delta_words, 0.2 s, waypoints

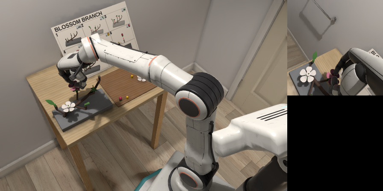R -264 835 705, 2 100 0, -86 2 51, 0, tips 24 50 155, 26 79 157, 10 63 92, -15 60 82, -31 59 74. Base. Camera 997, 3 79 62, 100 -4 0

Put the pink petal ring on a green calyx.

R down 6 open 1t501504498i501495498m500500500r500500500l501500501 B500500500
